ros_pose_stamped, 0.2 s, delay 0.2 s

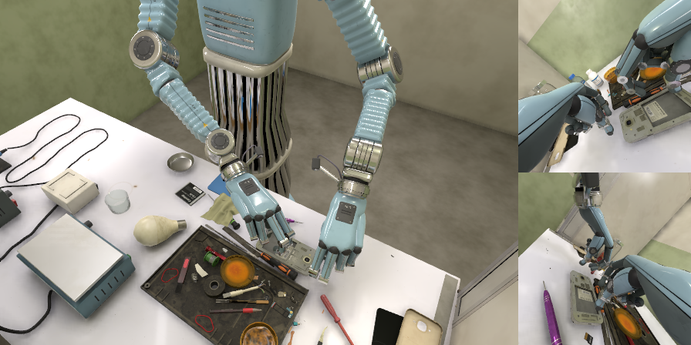R 410 324 48, 14 26 -96, 43 86 29, 35, tips 17 64 127, 25 115 127, 6 115 127, -9 63 72, -20 61 63. L 402 445 44, 0 0 -100, -98 -18 0, 23, tips 16 -69 127, 26 -109 127, 7 -109 127, -9 -63 71, -21 -60 63. Camera 772 489 679, -60 -34 -72, -52 86 2
right_pose: {position: {x: 0.4101, y: 0.3240, z: 0.0484}, orientation: {x: 0.227, y: 0.962, z: 0.144, w: 0.037}}
right_gripper: {position: 0.0346}
right_thumb: {thumb_x: 0.0167, thumb_y: 0.0637, thumb_z: 0.1271}
right_index: {index_x: 0.0254, index_y: 0.1145, index_z: 0.1272}
right_middle: {middle_x: 0.0064, middle_y: 0.1150, middle_z: 0.1273}
right_ring: {ring_x: -0.0092, ring_y: 0.0631, ring_z: 0.0715}
right_little: {little_x: -0.0205, little_y: 0.0607, little_z: 0.0628}
left_pose: {position: {x: 0.4020, y: 0.4447, z: 0.0440}, orientation: {x: -0.767, y: 0.642, z: 0.002, w: 0.002}}
left_gripper: {position: 0.0230}
left_thumb: {thumb_x: 0.0160, thumb_y: -0.0694, thumb_z: 0.1275}
left_index: {index_x: 0.0255, index_y: -0.1087, index_z: 0.1272}
left_middle: {middle_x: 0.0071, middle_y: -0.1092, middle_z: 0.1272}
left_ring: {ring_x: -0.0092, ring_y: -0.0629, ring_z: 0.0714}
left_little: {little_x: -0.0205, little_y: -0.0604, little_z: 0.0626}

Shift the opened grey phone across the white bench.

right_pose: {position: {x: 0.3977, y: 0.3198, z: 0.0484}, orientation: {x: 0.236, y: 0.958, z: 0.161, w: 0.032}}
right_gripper: {position: 0.0350}
right_thumb: {thumb_x: 0.0166, thumb_y: 0.0634, thumb_z: 0.1271}
right_index: {index_x: 0.0252, index_y: 0.1146, index_z: 0.1274}
right_middle: {middle_x: 0.0064, middle_y: 0.1151, middle_z: 0.1274}
right_ring: {ring_x: -0.0093, ring_y: 0.0632, ring_z: 0.0717}
right_little: {little_x: -0.0198, little_y: 0.0608, little_z: 0.0619}
left_pose: {position: {x: 0.4011, y: 0.4452, z: 0.0416}, orientation: {x: -0.767, y: 0.642, z: 0.002, w: 0.002}}
left_thumb: {thumb_x: 0.0159, thumb_y: -0.0696, thumb_z: 0.1275}
left_index: {index_x: 0.0255, index_y: -0.1089, index_z: 0.1273}
left_middle: {middle_x: 0.0073, middle_y: -0.1090, middle_z: 0.1273}
left_ring: {ring_x: -0.0095, ring_y: -0.0631, ring_z: 0.0723}
left_little: {little_x: -0.0197, little_y: -0.0604, little_z: 0.0624}
